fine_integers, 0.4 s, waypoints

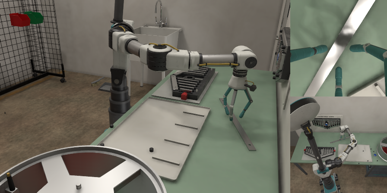R 643 -442 26, 0 0 -100, -100 -9 0, 54, tips 0 -34 199, 29 17 199, -29 17 200. Base. Camera 349 -1563 611, -10 91 -41, 99 11 0
64340,-44207,2562,-23132,21231,-41,5443,0,-3353,19938,2897,1694,19949,-2918,1695,19969,0,0,0

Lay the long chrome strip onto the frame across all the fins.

64380,-44160,1241,-23124,21225,-44,3353,0,-2105,19939,1880,1070,19949,-1783,1071,19969,-5,8,1
